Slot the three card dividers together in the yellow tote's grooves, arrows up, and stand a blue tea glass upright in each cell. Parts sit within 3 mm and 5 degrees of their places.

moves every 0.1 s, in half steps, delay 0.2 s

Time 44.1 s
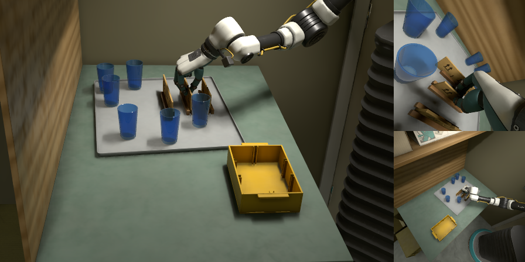C530 R502674617496597526402500482000t515539624i524554625m507553626r491540560l479539554e596633653

R508400493500472500500
R515392476500464500500i498495498r499501499l500501499
R528406453500460500500t501510497m499495497
R541440423499460502500t501509497r499501499l500501499
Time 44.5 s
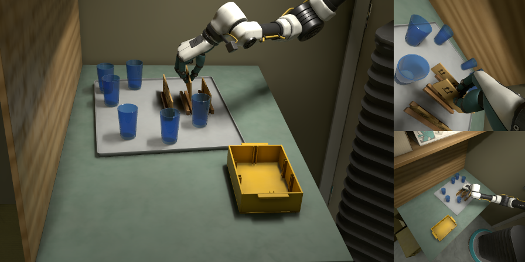C530 R502661617493597525404499473000t515539624i524554625m507552625r491541557l479540552e593629659

R551474400499460502500t501507498i500496498m499496498r500502499
R557496388498460499500
R557498385500458500500
R556498390499458502500i499496499
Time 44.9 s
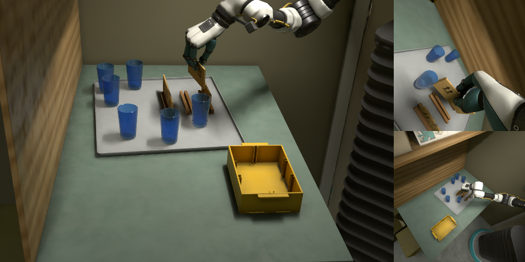C530 R509649603485597521414498448000t515539624i523554625m506552625r490542556l478542551e592628657

R555498391499460502500
R557498392497460500500
R556496390497460500500
R556496390497460500500
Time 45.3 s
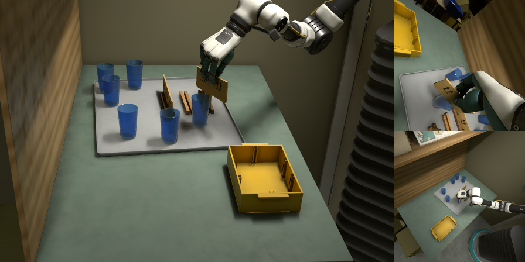C530 R519649581480597516432498426000t516539624i524555625m506552625r490543556l478542551e598635640

R556496390499460502500
R556498390499458502500
R557498392499458502500
R557498392497460500500
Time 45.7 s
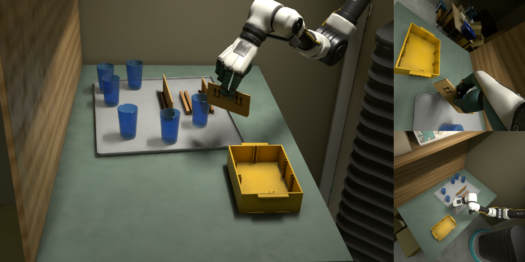C530 R530649558476597509455497411000t516538624i524555625m506552625r490543556l478542551e605637621

R558498391497460500500
R553506394499460502500
R549520406499460502500
R534542435500468500500
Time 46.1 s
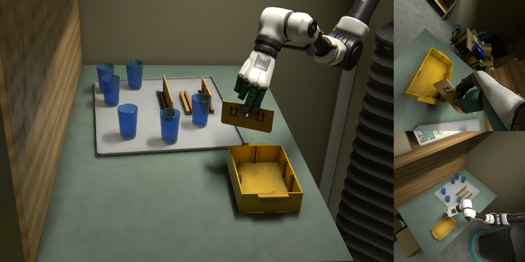C530 R542649533474596500486496401000t516538624i524555625m506552625r490543556l478542551e612632602

R520556467498478499500t500509497i499495498
R506542492497488500500t500510497m500495498
R503518502t500508497i499496498m500496498
Rt500508498
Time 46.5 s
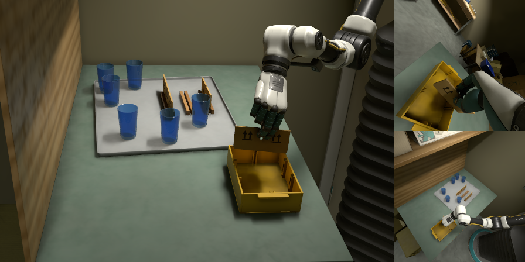C530 R547658521474596495506496400000t515539624i524554625m506552625r490543556l478542551e613630599

hold
R504496498
R504498498502494501500
R504502501503484502500
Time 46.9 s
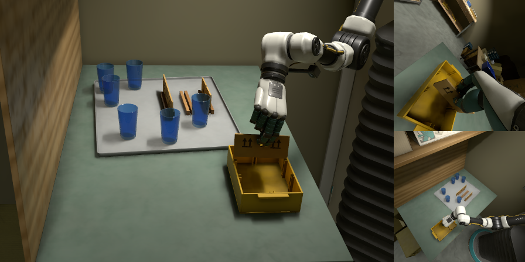C530 R547659522474596493507495400000t515539625i524555625m506553625r490543556l478542551e614630599

R505504504503480502500
R506504505503480502500
R506504502503486502500
R504506501500492503500
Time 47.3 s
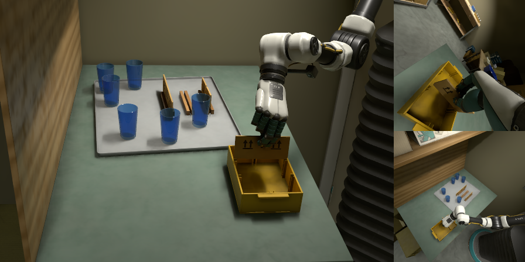C530 R548660522473596493515497401000t515539625i524555625m506553625r490543556l478542551e612630599

R503508500
R504510501500500500500
R504516501
R503530502t501509497i499495499
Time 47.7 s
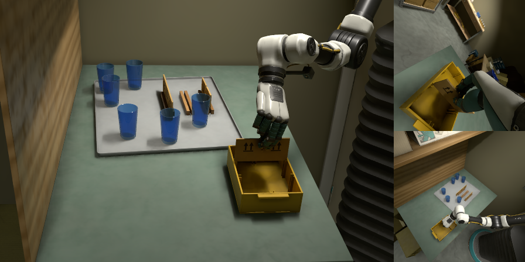C530 R548662522472596491522498403000t515539625i524554625m506552625r490543556l478542551e612630600

R503532502t502510496m500495498
R503524502t503511496i499495498
hold
Ri499495498
